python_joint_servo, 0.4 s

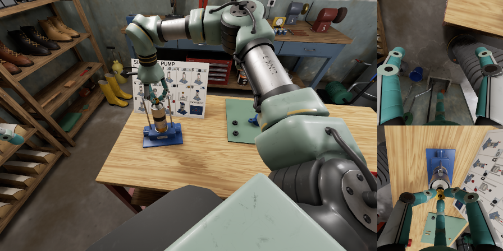R joints 109 31 -114 78 -100 96 -111, 582 -222 248, -1 0 -100, 56 -83 0, 18, tips 0 -17 146, 15 8 146, -14 9 146. L joints 119 44 -93 106 -109 125 -70, 438 216 395, 0 0 -100, 0 -100 0, 142, tips 0 82 147, 71 -41 147, -71 -41 147. Torso joints 428. Base. Head -35 48. Camera 91 -45 641, 55 -38 -74, -57 -82 0
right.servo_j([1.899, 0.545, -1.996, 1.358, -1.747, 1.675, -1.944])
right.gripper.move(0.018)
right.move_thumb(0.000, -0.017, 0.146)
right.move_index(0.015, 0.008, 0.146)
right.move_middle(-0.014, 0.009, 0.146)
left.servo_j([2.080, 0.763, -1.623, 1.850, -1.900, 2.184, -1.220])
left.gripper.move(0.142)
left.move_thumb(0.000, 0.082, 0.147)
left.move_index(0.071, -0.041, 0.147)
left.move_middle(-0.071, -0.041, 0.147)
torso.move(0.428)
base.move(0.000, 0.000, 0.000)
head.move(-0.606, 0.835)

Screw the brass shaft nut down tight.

right.servo_j([1.866, 0.559, -1.936, 1.360, -1.802, 1.714, -0.801])
right.gripper.move(0.000)
right.move_thumb(0.000, -0.013, 0.144)
right.move_index(0.009, 0.005, 0.143)
right.move_middle(-0.009, 0.005, 0.142)
left.servo_j([2.080, 0.763, -1.624, 1.847, -1.901, 2.184, -1.223])
